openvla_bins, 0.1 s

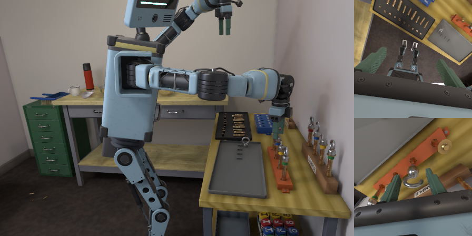R 415 63 1077, 6 95 31, 62 -28 73, 54. L 239 -431 1324, 6 95 32, 10 31 -95, 110. Base. Camera 558, -6 -95 -31

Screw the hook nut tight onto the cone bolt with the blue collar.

128 128 128 124 88 116 126 128 128 128 128 128 128 255 128 128 128
